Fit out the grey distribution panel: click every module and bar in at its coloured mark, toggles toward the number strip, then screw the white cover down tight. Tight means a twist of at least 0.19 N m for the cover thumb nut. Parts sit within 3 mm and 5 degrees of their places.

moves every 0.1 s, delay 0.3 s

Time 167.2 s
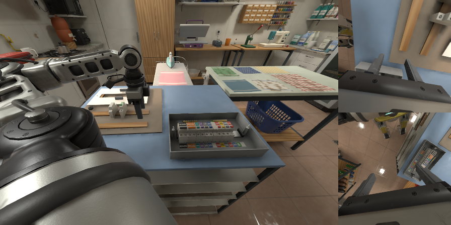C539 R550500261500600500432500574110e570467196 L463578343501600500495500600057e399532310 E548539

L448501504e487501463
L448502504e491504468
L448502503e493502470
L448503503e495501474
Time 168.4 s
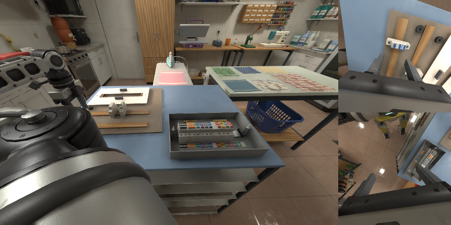C539 R550500261500600500432500574110e570467196 L397582347500600500494500600057e389532276 E548539

L499501500
hold
hold
hold
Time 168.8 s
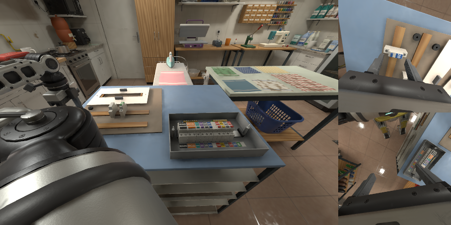C539 R550500261500600500432500574110e570467196 L394584347500600500494500600057e389533275 E548539

L501515501
Re500499500 L502529502e500511502
L501525502
L500513501
L500505500
hold
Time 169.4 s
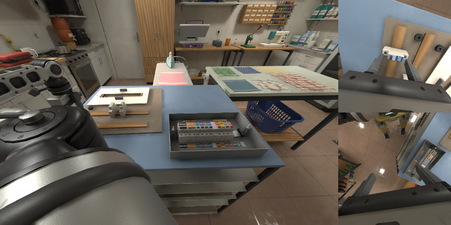C539 R550500261500600500432500574110e570467195 L394592348500600500494500600057e389536276 E548539

hold
L500500500500499500477
hold
L500499500500500500500
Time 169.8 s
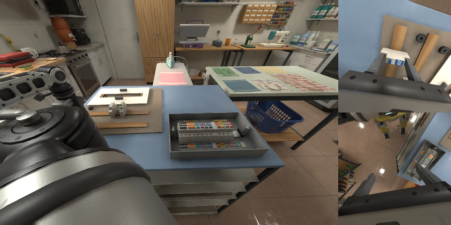C539 R550501261500600500432500574110e570467195 L394594348500600500493500600057e389536276 E548539

hold
hold
L500500500
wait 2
L500479500
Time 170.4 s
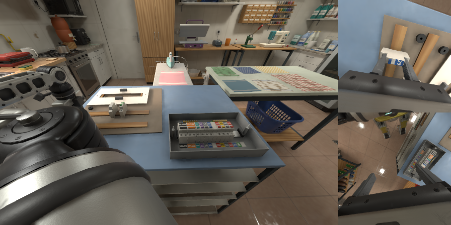C539 R550500261500600500432500574110e570467195 L394594348500600500493500600043e389536276 E548539

L500459500
L500452499
L504455499e501489504
L523468499e501493506
L543482498e501496508
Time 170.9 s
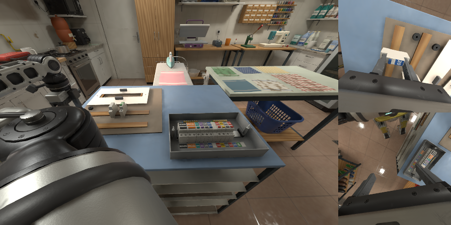C539 R550501261500600500432500574110e570467196 L394580348500600500493500600043e389531276 E548539

L552490497e501498510
L554494496
L554495496
L554496496e505486520
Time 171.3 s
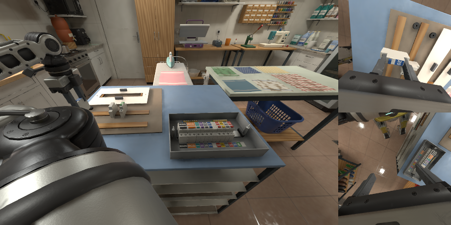C539 R550500261500600500432500574110e570467196 L413569347499600500493500600043e389529279 E548539

L554497497
L554498497500501499500
L554498497
L554498496
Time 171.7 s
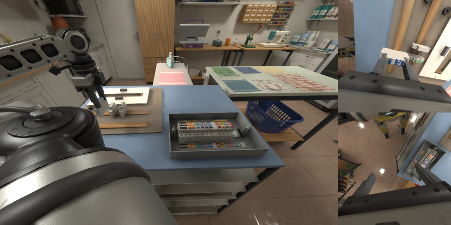C539 R550501261500600500432500574110e570467196 L434568346499600500493500600043e392525289 E548539

L554499496
L554499496
L553499496
L553499497
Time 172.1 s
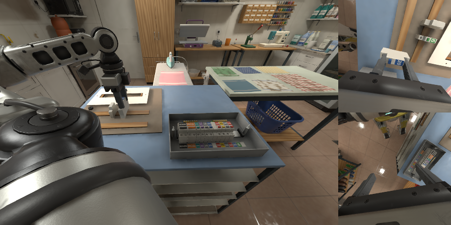C539 R550501261500600500432500574110e570467196 L458567344500600500494500600043e398526306 E548539

L554500497
L554500496
L554500496e552516537
L554501497e553511530
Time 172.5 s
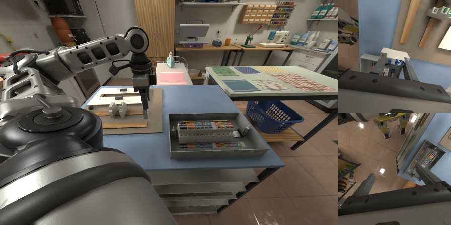C539 R550501261500600500432500574110e570467195 L482567343500600500494500600043e414532327 E548539

L554501496e554508524
L554501496500501500500e553500519
L554501496e550491514
L554501496e549489509
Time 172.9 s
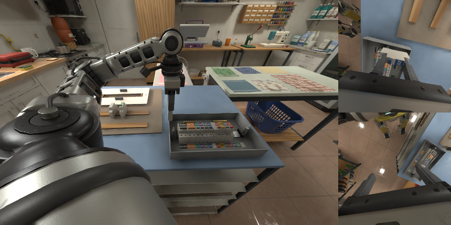C539 R550501261500600500432500574110e570467195 L506568342499600500494500600043e438538341 E548539

Re501498499 L553502496e547487504
L553504496e549489500
Re500502501 L554504497e549495497
L554504497
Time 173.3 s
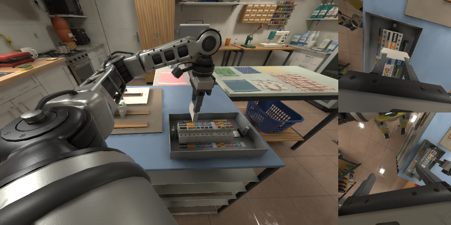C539 R550501261500600500432500574110e570467195 L533569340499600500494500600043e461533346 E548539

L554505496
L552508496500501499500
L546510497
L537511498
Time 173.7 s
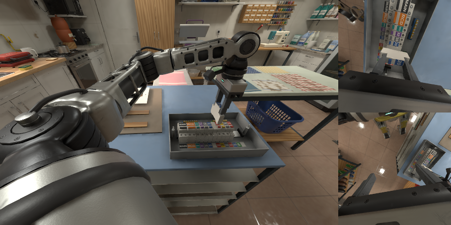C539 R550500261500600500432500574110e570467196 L554570339499600500494500600043e484531343 E548539

L523510499
L511508500
L503505500
hold
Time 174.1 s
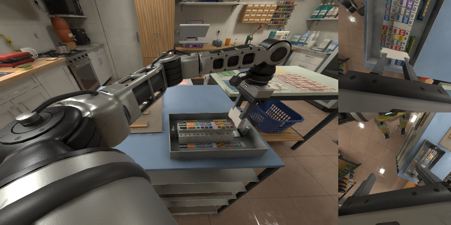C539 R550500261500600500432500574110e570467196 L570574338499600500495500600043e499532337 E548539

L500500500
hold
hold
hold
L498519500
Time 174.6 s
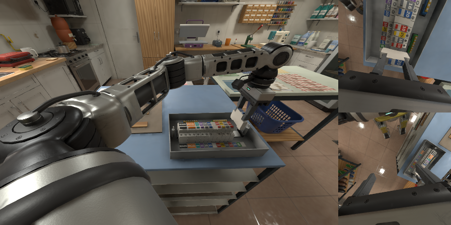C539 R550500261500600500432500574110e570467196 L571576338500600500495500600043e500533336 E548539

L498537500
L498537500e495516502
L498527500e496509502
L499518500
L500512500
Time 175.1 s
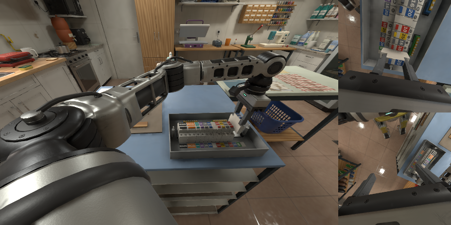C539 R550500261500600500432500574110e570467195 L570586338500600500495500600043e498538337 E548539

L500511500
L500513500
L500517500
L500523500
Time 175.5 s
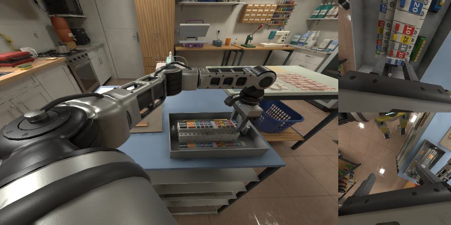C539 R550499261500600500432500574110e570467196 L570593338500600500495500600043e498540337 E548539

L500523500
L500521500
L500510500500500500500
L500500500
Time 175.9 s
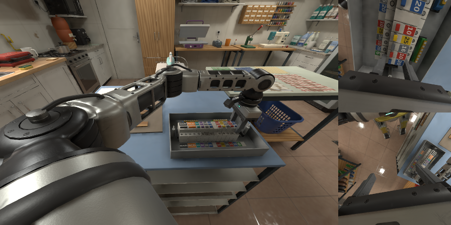C539 R550500261500600500432500574110e571467196 L571594338500600500495500600043e499541338 E548539

L500497500
hold
hold
hold
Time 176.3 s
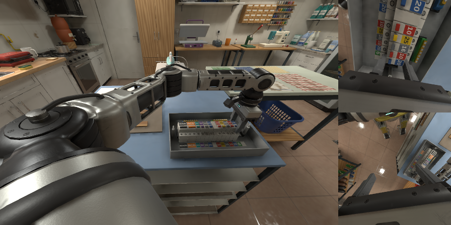C539 R550500261500600500432500574110e570467196 L570593337500600500495500600043e497541337 E548539

L500497500500500500511
hold
hold
L500501500
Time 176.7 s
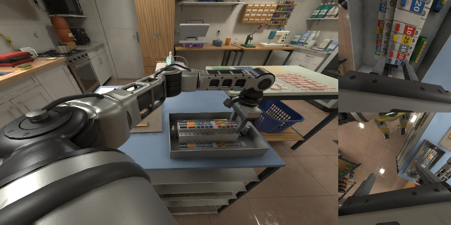C539 R550499261500600500432500574110e570467196 L570593338500600500495500600054e498541337 E548539

L500499500
L500484500
L496470501
L479472506
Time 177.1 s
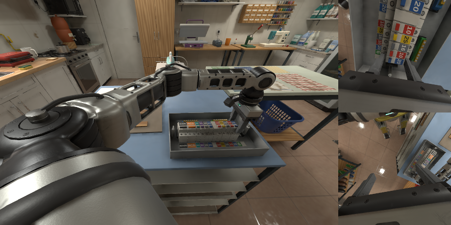C539 R550500261500600500432500574110e570467196 L570592338500600500495500600054e498540337 E548539

L459482512e462492517
L450489515e450493518
L448493515
L448495514
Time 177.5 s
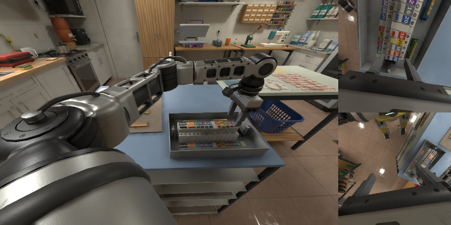C539 R550500261500600500432500574110e570467196 L561582340500600501495499600054e489536341 E548539

L449496515499500501503
L448497515
L448498515
L449498515500499500500
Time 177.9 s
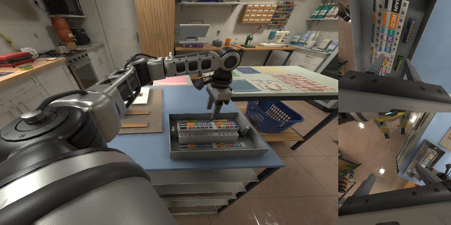C539 R550501261500600500432500574110e570467196 L538579347500600500495500600057e466536346 E548539

L449499515
L448499515
L448499515
L449499515
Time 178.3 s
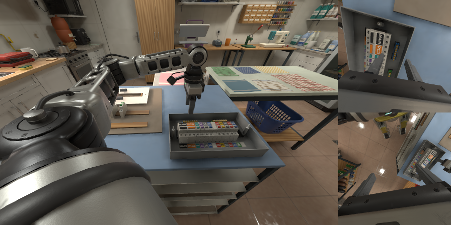C539 R550501261500600500432500574110e570467196 L515578353501600500494500600057e444536343 E548539

L449500515
L449500515
L448501515
L448502515
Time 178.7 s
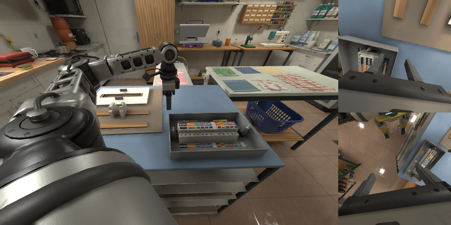C539 R550501261500600500432500574110e570467196 L491578360501600500494500600057e424535335 E548539

L449502515500499501500
L449502515e476499478
L448503515e480501478
L449504515
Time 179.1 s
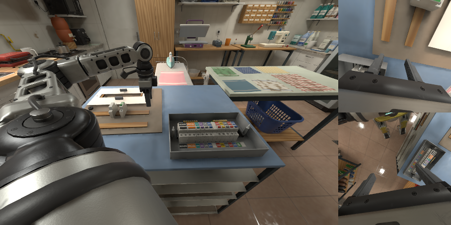C539 R550501261500600500432500574110e570467196 L468579366500600500494500600057e410533324 E548539

L450506514
L455507513
L463508511
L477509507
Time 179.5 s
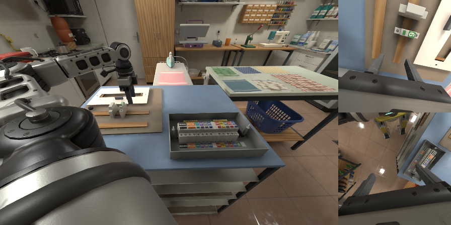C539 R550500261500600500432500574110e570467196 L445580372500600500494500600057e403532315 E548539

L490507503
L497503501
L499501500
hold
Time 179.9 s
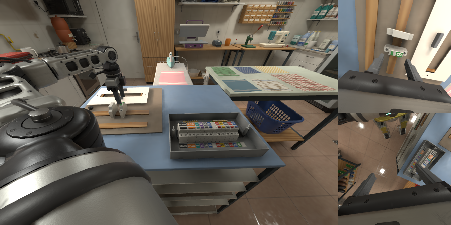C539 R550500261500600500432500574110e570467196 L434584375500600500494500600057e401531312 E548539

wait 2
L501516501
L501530501
L501525501
L500512500
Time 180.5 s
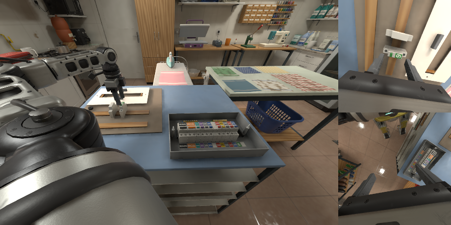C539 R550500261500600500432500574110e570467196 L434585376500600500493500600057e401531312 E548539

L500504500
hold
hold
L500500500500500500477
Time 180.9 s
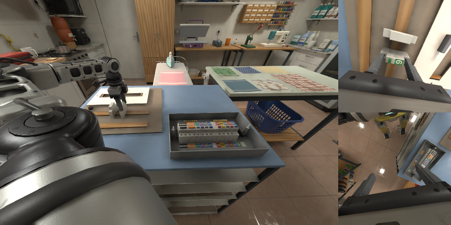C539 R550500261500600500432500574110e570467196 L434594376500600500493500600057e401531312 E548539

hold
hold
hold
hold
hold
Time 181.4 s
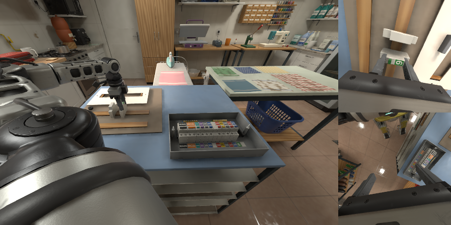C539 R550500261500600500432500574110e570467196 L434594376500600500493500600043e401531312 E548539

L500480500e499503499
L500459500e499504499
L500451500
L504455499
L522468494
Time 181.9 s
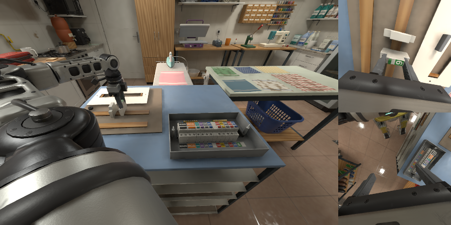C539 R550500261500600500432500574110e570467195 L434585376500600500493500600043e401532312 E548539

L540481489
L548489487
L549494486
L549496486
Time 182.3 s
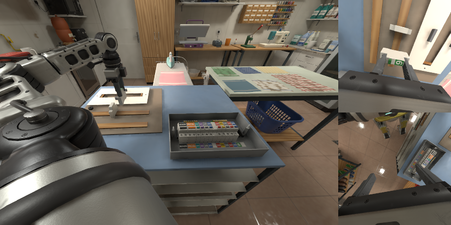C539 R550501261500600500432500574110e570467195 L443571373500600500493500600043e403532315 E548539

L550496486
L550497486
L550497486
L550498486
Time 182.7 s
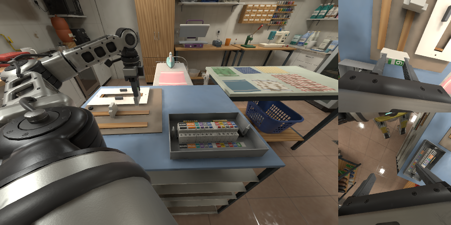C539 R550501261500600500432500574110e570467196 L465568367500600500493500600043e411533324 E548539

L550499486
L550499487
Re499500500 L549499487500501500500e538499519
L549499486
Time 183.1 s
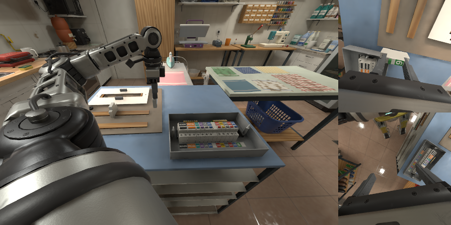C539 R550501261500600500432500574110e570467195 L488568361500600500493500600043e424534335 E548539

L550499486
L550500486
L550501486
L549501486
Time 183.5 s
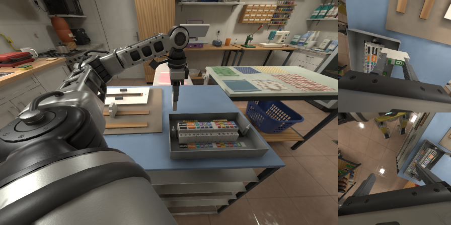C539 R550500261500600500432500574110e570467195 L510567355499600500494500600043e443534343 E548539

L549502486e545494502
L550502486e544490499
Re501502501 L550502487e545491496
L549504487e546496492
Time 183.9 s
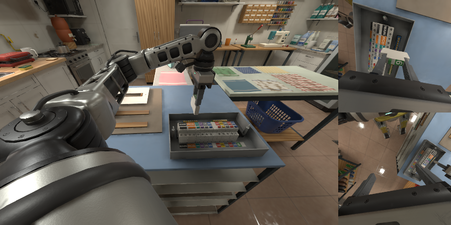C539 R550501261500600500432500574110e570467195 L532568349499600500494500600043e464533346 E548539

L549504486500501499500e546498489
L549505486
L548508487
L542510489
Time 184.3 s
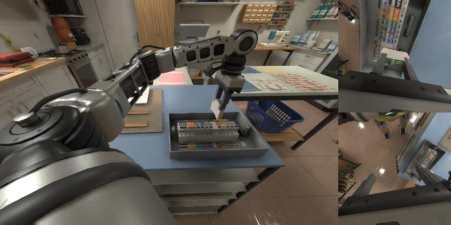C539 R550500261500600500432500574110e570467196 L555569343499600500495500600043e484530343 E548539

L533511491
L519510495
L508508498
L502504500
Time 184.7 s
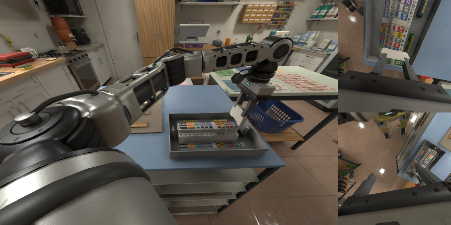C539 R550500261500600500432500574110e570467196 L573573338499600500495500600043e502531335 E548539

hold
hold
hold
hold
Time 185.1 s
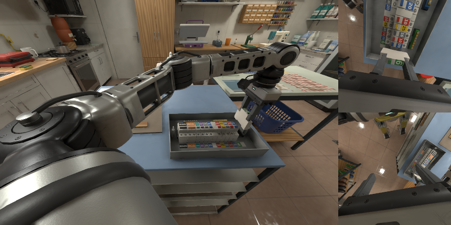C539 R550500261500600500432500574110e570467196 L575576338500600500495500600043e504532334 E548539

L499519499
L498537499501501500500
L497538500
L498528500e494511502
L499518500
L500512500
